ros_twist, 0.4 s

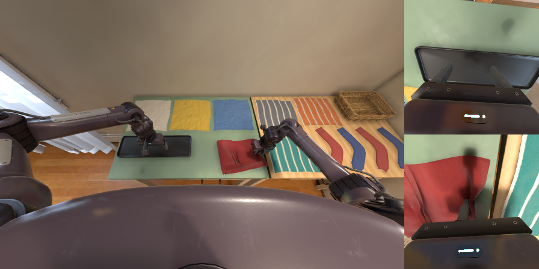R 429 -326 793, 0 3 -100, 9 -100 -3, 12. L 422 247 873, 0 0 -100, 0 100 0, 91. Base. Head 0 60. Camera 121 0 1549, 49 0 -87, 0 -100 0

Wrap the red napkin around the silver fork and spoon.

right_twist: {linear: {x: -0.001, y: 0.010, z: 0.000}, angular: {x: -0.01, y: -0.01, z: 0.00}}
right_gripper: {position: 0.007}
left_twist: {linear: {x: 0.000, y: 0.000, z: 0.000}, angular: {x: 0.00, y: 0.00, z: 0.00}}
left_gripper: {position: 0.091}
cmd_vel: {linear: {x: 0.000, y: 0.000}, angular: {z: 0.000}}
head: {pan: 0.00, tilt: 0.00}
